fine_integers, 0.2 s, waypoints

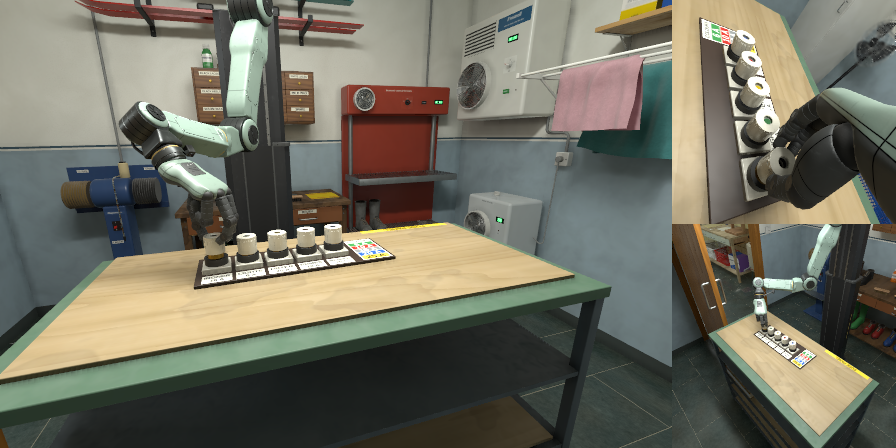R 531 -164 98, 0 0 -100, 64 77 0, 33, tips 19 30 148, 31 81 150, 8 83 150, -14 52 68. Base. Camera 1236 -121 300, -91 31 -27, 32 95 -2
53132,-16406,9765,-10620,-29521,-27,3323,1904,2993,14806,3089,8130,14978,805,8322,14951,-1425,5217,6756,0,0,0

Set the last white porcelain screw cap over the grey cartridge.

53135,-16423,9653,-15085,-27536,15,1856,2071,4511,14471,2963,7396,14842,800,7559,14729,-1429,5225,6758,-10,-1,-1
